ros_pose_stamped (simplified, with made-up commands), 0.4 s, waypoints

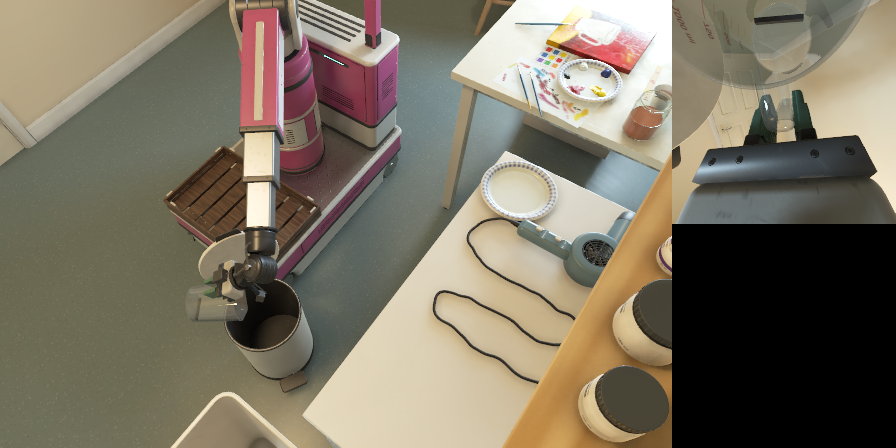R 608 320 571, 55 -65 -52, 76 65 0, 22. Camera 775 1019 1792, -37 -38 -85, -62 78 -8
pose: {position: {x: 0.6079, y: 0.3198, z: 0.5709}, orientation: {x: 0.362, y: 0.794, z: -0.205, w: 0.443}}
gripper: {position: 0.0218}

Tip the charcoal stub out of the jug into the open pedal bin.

pose: {position: {x: 0.5722, y: 0.3483, z: 0.5753}, orientation: {x: 0.303, y: 0.725, z: -0.242, w: 0.570}}
gripper: {position: 0.0000}
